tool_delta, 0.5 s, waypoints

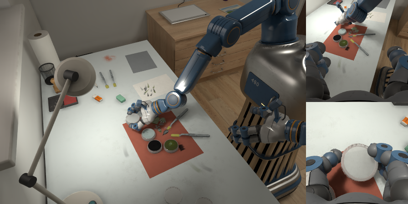R -126 722 657, -85 52 5, -3 -15 99, 47, tips 0 -34 115, 15 25 115, -16 44 118. L 257 528 449, -66 40 63, 69 -2 73, 98, tips 0 61 116, 15 -59 118, -15 -59 118. Camera 1557, -4 69 72, 100 5 0

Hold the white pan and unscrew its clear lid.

R552493407528495512486t500510497i500501500m503479495 L536491534496536500482t500490500i500510500m500510500
